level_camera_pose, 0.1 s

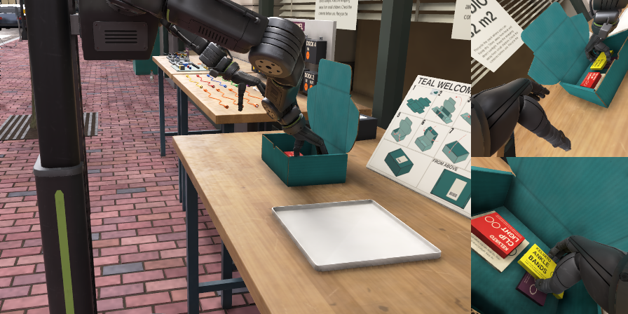R 205 401 1277, 0 100 0, 97 0 25, 40, tips 13 12 104, 17 65 105, 3 65 105, -10 64 102, -23 62 91. L 66 285 1518, 26 97 -5, -95 26 18, 81, tips 13 10 103, 18 -88 105, 3 -90 105, -11 -90 102, -24 -88 86. Base. Camera 1236, 0 29 96, 100 -1 0
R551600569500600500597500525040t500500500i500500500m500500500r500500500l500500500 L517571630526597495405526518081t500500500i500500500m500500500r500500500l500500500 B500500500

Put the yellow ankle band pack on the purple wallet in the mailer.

R551602569500600500597500525027t500501500l500499500 L517571629526597495405526518080i500499500r500501500l500501500
